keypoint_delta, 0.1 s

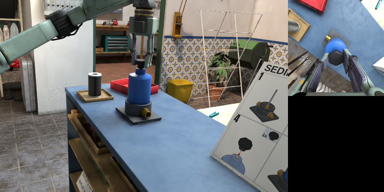R 0 162 878, 0 100 0, 94 0 -34, 39. Base. Camera 371, 2 32 95, 100 -7 0

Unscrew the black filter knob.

R500500500507500474493501527 B500500500
